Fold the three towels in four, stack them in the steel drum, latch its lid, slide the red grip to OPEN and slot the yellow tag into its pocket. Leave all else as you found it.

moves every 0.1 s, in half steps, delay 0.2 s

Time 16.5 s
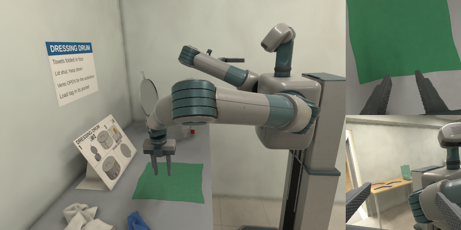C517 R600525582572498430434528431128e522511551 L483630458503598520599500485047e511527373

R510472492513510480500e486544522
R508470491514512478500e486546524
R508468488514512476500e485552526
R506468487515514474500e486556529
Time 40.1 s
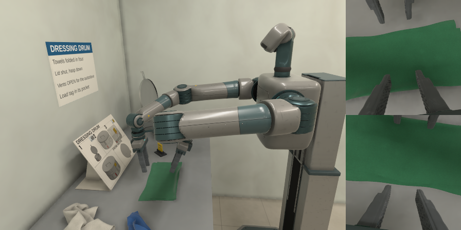C517 R458650497509600499488500401050e513563554 L492649493460592504512501599049e495559414

R503526499
R502508501e500502493 L500508500
Re500502493
R502504501
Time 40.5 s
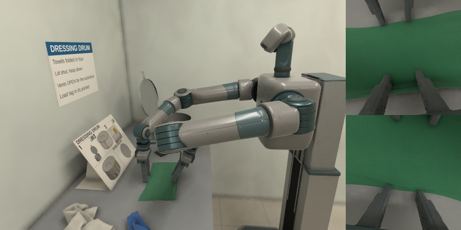C517 R458662496500600500490500401050e514568555 L493660492455589505511500599049e496568416

hold
hold
R502504501500500500490 L503504499500500500490
R502504501500500500490 L503504499500500500490
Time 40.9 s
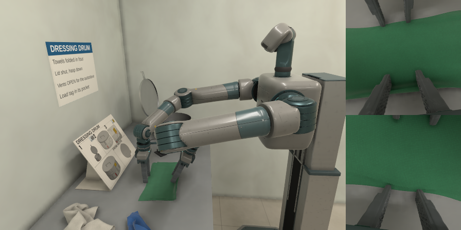C517 R458662496500600500490500401050e514567554 L493661492454589505511500599049e496568416

R502504501500500500490 L503504499501500498490
R502504501500500500490 L503504499499500497490
R502504501500502500490 L501504498499500497490
R502504501500502500490 L501504498498500499490
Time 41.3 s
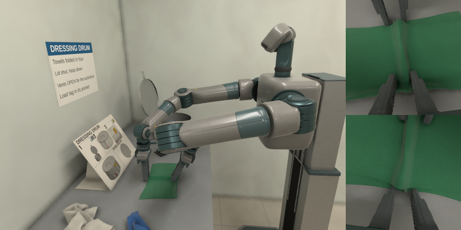C517 R458662496500600500490500401030e514567554 L493661492454589505511500599029e496568416

R503504502500500500490 L503504499500500500490
R504504501500500500490 L503504499500498500490
R504504501500500500491 L503504499501500498494
R503504499500500500495 L503504499499500497494
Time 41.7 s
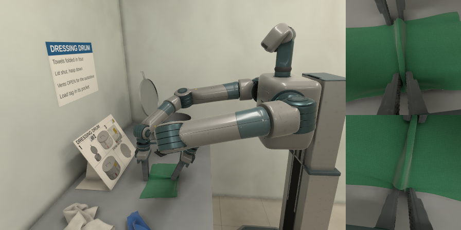C517 R458662496500600500490500401010e514567555 L493661492454589505511500599011e496568416

R503504499500500500495 L501504498499500497495
hold
hold
hold
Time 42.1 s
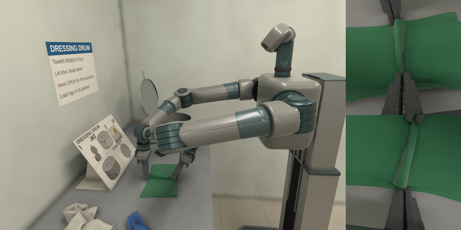C517 R458662496500600500490500401003e514567555 L493661493454589505511500599004e496568416

L504504498500500500490
hold
hold
hold
hold
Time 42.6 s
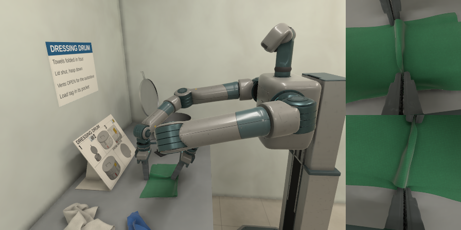C517 R458662496500600500490500401003e514567555 L492660493454589505511500599003e496568416

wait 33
R502470501 L504472498
R503436502499502497500 L504438498498502496500
R501394506499506494500 L501398496498506492500e497420476
R504372508498512489500 L502376494497512486500
R505362511498516484500 L504366491497514483500e504386457
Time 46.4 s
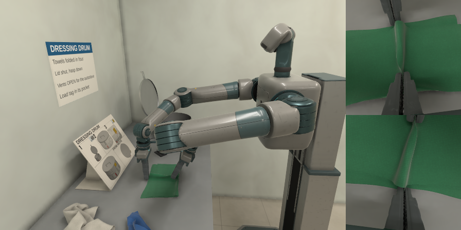C517 R458657496501600500489500401003e513563556 L492655492455589505511500599003e495563414

R505360511497518483500 L502364489496518481500e511386455
R502360516497520483500 L498364492495520482500
R500360522497522483500 L492364494495522482500
R498362528496526485500 L489366498496526485500
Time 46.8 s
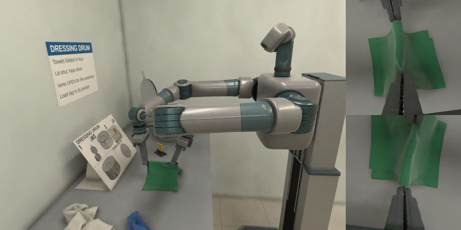C517 R458634497509600498480500402003e514551557 L492633491464593507519500598003e497543407

R497364534496530488500 L486368500496530485500
R494366542495534489500 L479370503496534488500e523430470
R491370547497536491500 L474374507496536488500
R484388559497540491500 L463390516496540492500
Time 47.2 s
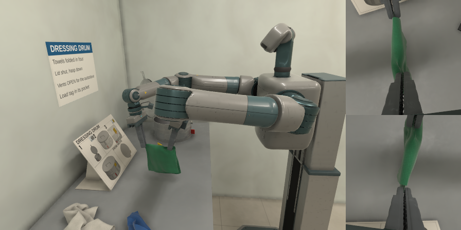C517 R457614501515599494468499405003e514543558 L490614490472596509532500595003e499533402

R477408571497544493500 L451410527497544493500
R470432584498546496500 L438432538498548496500
R467448589498546499500 L432450544498548499500
R467460593500548500500 L427462548499548502500
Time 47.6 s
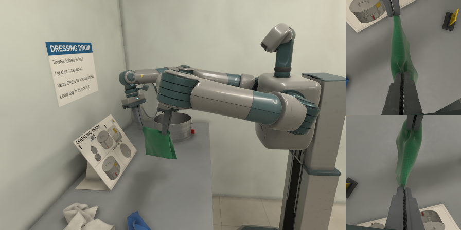C517 R454593512518597487444500417003e517534563 L483593493481597513555500583003e502524401

R467468593502548501500 L425470551499548502500
R465476595502548501500 L420478555499548502500
R463484595502548501500 L417484560499548502500
R462490597502548501500 L413492565501548503500
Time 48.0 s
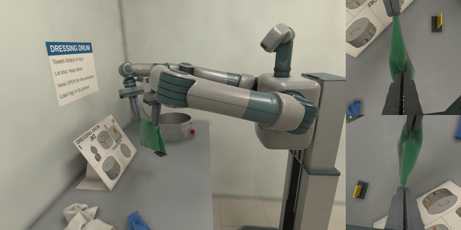C517 R449587525515597483426500433003e518532567 L472587500485598517574500568003e501525406

R462494597501548503500 L411498565501548503500
R464494594499546504500 L411498568500548507500
R466494590499546509500 L412496566498546511500
R470490584497544515500 L415492566495546518500
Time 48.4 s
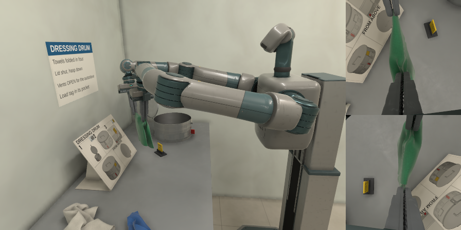C517 R441585543509597479409499459002e519532571 L455585512491597521591499542003e498530424

R473488576498542518500e524492562 L421490560494542520500
R484488552497528515500 L448492542496530517500
L474496521
R499496504
